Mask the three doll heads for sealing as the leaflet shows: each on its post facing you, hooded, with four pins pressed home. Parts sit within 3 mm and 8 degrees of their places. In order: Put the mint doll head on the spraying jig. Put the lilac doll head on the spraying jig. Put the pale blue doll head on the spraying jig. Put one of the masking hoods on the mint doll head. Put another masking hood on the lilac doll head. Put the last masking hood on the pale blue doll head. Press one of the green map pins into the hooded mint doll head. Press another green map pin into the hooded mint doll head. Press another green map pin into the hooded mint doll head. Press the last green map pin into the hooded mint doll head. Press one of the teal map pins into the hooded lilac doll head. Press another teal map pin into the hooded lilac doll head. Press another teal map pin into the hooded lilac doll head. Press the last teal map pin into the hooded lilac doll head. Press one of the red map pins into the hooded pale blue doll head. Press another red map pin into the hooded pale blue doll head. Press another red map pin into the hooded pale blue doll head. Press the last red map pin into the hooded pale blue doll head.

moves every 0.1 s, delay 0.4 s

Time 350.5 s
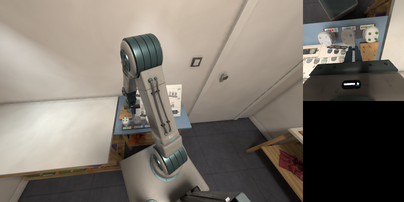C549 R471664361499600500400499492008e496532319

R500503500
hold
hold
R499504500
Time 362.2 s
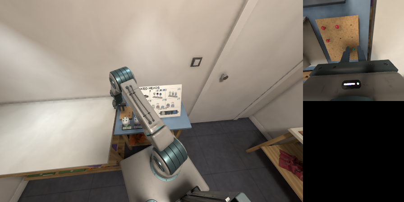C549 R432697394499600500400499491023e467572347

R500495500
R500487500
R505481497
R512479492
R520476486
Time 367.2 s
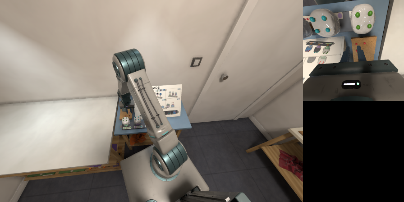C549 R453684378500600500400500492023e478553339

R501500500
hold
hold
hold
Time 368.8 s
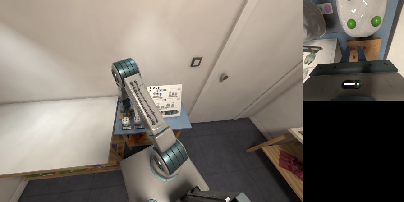C549 R451697379500600500400500492021e474561344

R500494500
R501487499
R503476498
R506467497
R511460495
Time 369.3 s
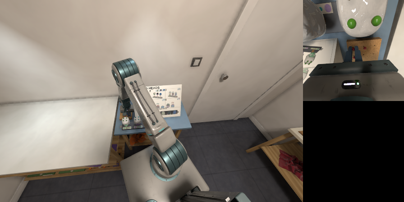C549 R451696379500600500400500492008e475560343

R518458492
R526461488
R532467485
R536474483
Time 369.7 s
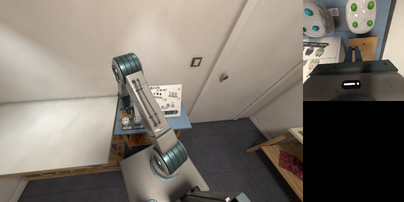C549 R454683378500600501400500492008e480550337

R540480481
R543488479
R544494479
R541500481
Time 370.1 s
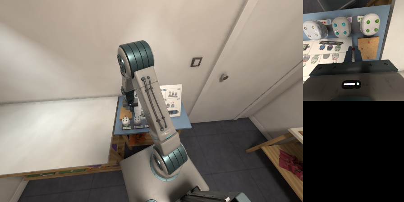C549 R467668371499600501400499492008e491537327

R536505483
R527508487
R517509492
R508506496
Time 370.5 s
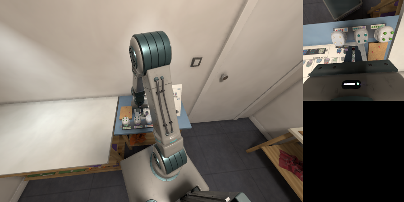C549 R485665362499600501400499492008e502531320

hold
R500500500
hold
hold
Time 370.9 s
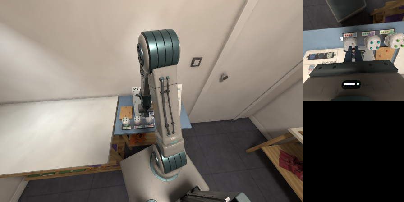C549 R493668358500600500400500492008e505531320

R499504501
R498508501
R498511501
R500512500
R501511500
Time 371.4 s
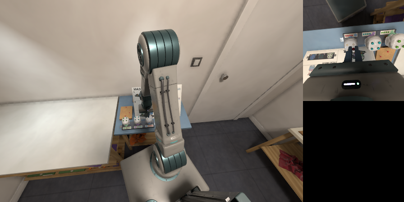C549 R493669358500600500400500492008e504531321

R501511499
R501512500
R501511500
hold
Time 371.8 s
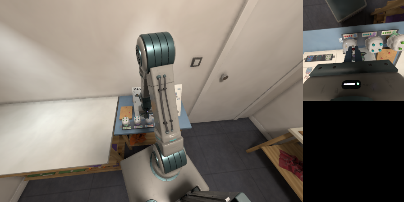C549 R493673358500600500400500492008e503534326

hold
hold
R500502500
R500501500500500500510
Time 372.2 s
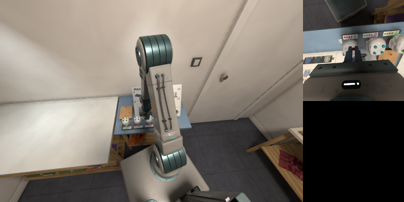C549 R493677358500600500400500492008e502535329

R500501500500500500506
hold
hold
R500499500
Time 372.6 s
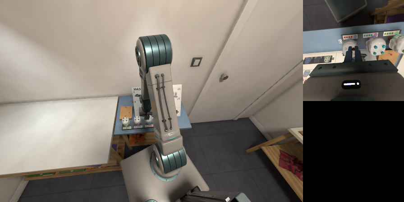C549 R493677358500600501400500492018e502535329

R499491501
R496483502
R486479505
R475482510
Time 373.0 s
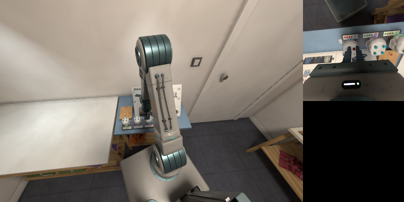C549 R493677358500600500400500492014e502535328

R463490514
R456499516500500500509
R454507517
R455511517
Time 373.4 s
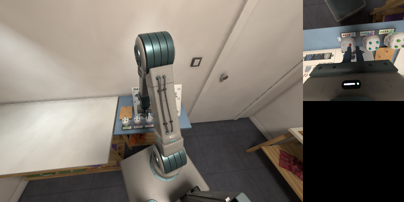C549 R487669361500600500400500492014e501532322

R456515517
R457518516
R458521516
R460524515
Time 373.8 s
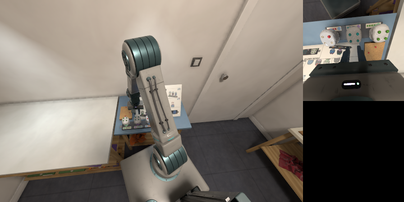C549 R468671368500600500400500492023e490538326

R466527513e477529518
R473528510
R485525506
R494520503
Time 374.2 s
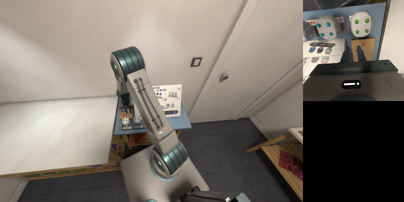C549 R450680375500600500400500492023e478548334

R499511501
hold
hold
hold
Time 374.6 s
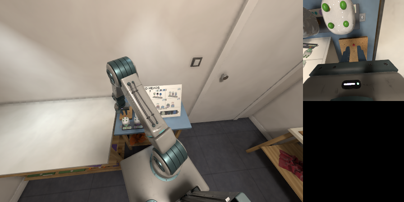C549 R442691378500600500400500492023e471558339

R500505500
R501510499
R501512499
R500510500
R500507500
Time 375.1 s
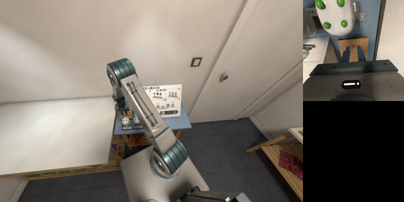C549 R442691378500600501400500492023e471559340

R500504500
hold
hold
R500500500500500500478
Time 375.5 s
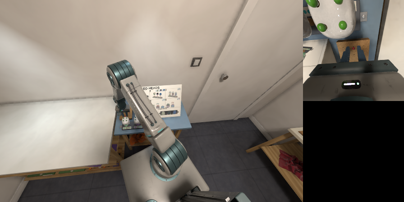C549 R442696378500600501400500492023e470562342

hold
hold
hold
R500499500
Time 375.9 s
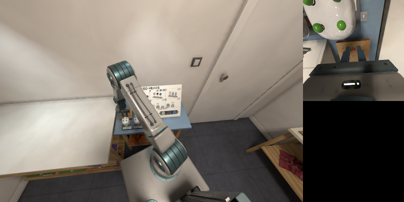C549 R442697378500600501400500492023e470563342

R501492500
R502483500
R506471498
R511461496
R521456493
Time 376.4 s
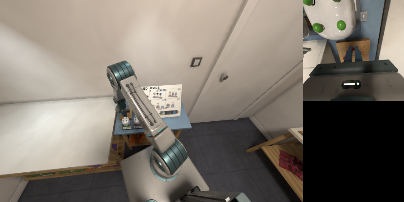C549 R442696378500600500400500492008e470562341

R530457491
R539463488
R545471485
R549479484
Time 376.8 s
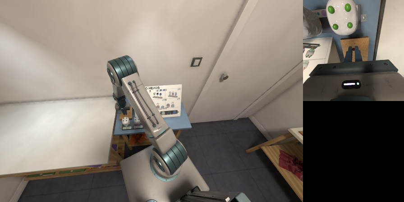C549 R446683377499600501400499492008e477550335

R551485484
R553491483
R553496483
R551501484
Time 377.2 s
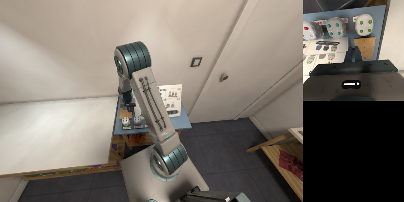C549 R463668371499600501400499492008e491536325

R547505485
R535508488
R522509492
R511507497
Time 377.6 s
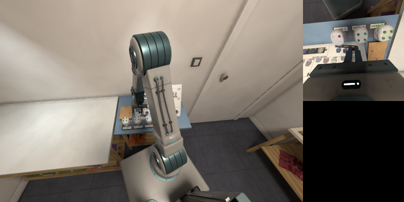C549 R486665363499600501400499492008e504530320

hold
hold
hold
R499504500
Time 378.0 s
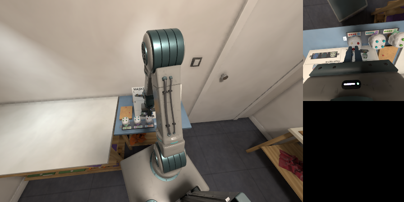C549 R499668359499600500400499492008e508530321

R499508500
R499510500
R500511500
R500512499
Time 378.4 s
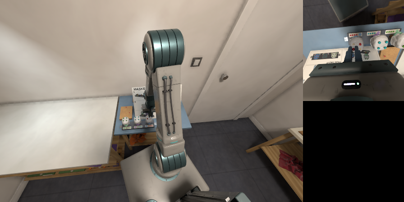C549 R499669359500600500400500492008e508531322

R500512500
R500511500
R500510500
hold
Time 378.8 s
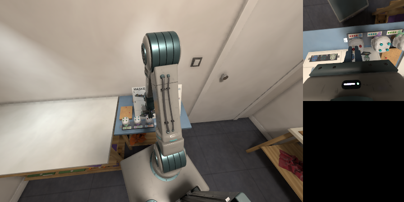C549 R499674359500600500400500492008e507533326

hold
R500504500
hold
R500503501
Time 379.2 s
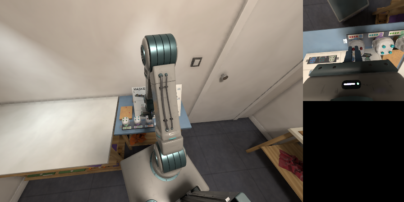C549 R499677358500600501400500492008e506535329

R500502501
R500501500500500500510
R500501500500500500506
hold
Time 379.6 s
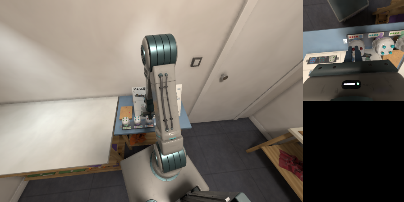C549 R499677359500600501400500492008e506535329

hold
R500499501
R500491501
R497482502500501500500
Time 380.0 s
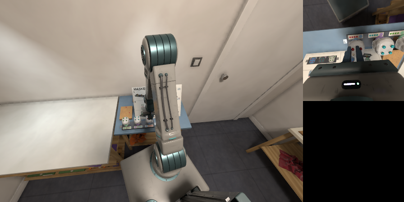C549 R499677358500600500400500492014e506535329

R487480506500506499500
R474484512500512498500
R463491517501516498500
R459497519501518498509
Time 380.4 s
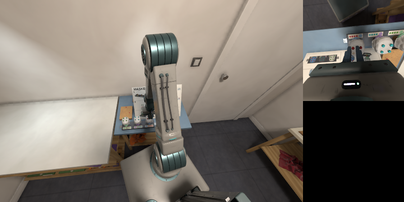C549 R499673359500600500400500492014e507533326

R458503520501518498500
R457507522501518498500
R457511522501519498500
R458514523501519498500
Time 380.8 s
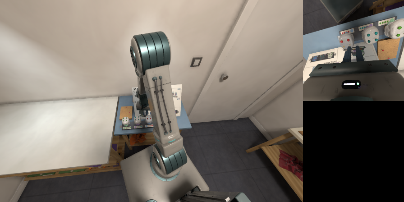C549 R485668366502600501401502514014e496534323

R460519524501519499500
R461524525502518499500
R467530524502516499500
R473533520501513499500
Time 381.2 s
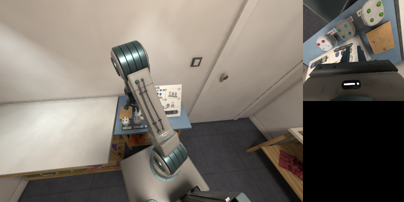C549 R467673376506600501409505541023e480542327

R485530514501509499500
R494523506
R499512501
R501504500500500501500
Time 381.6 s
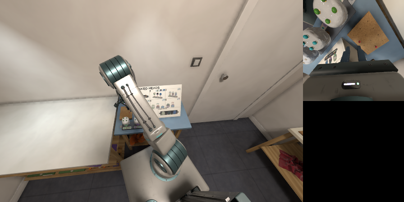C549 R452685386508600501422506562023e466557334

hold
hold
R500505500
R501510500
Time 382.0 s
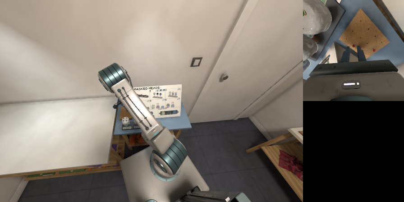C549 R451691387509600501424506565023e463563337

R501512501
R500510501
R500507500
R500504500
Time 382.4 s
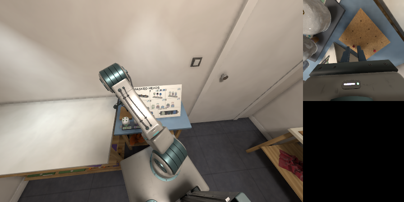C549 R451694387508600501424506565023e463564338

hold
R500500500
R500500500500500500478
hold
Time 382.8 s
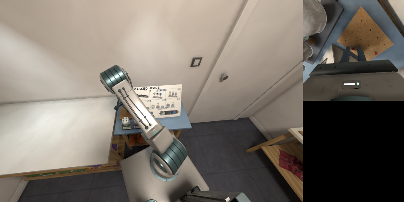C549 R451697388508600501424506565023e463567339

hold
hold
R500498500
R501489499
R503479497500498500500
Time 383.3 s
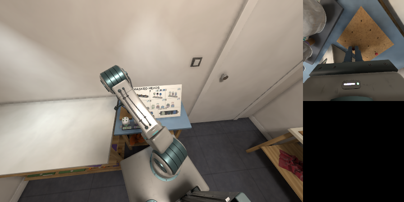C549 R451697388508600501424506565008e462567339

R508468492500495500500
R515462486500491500500
R523461482500487500500
R528465479500484499500
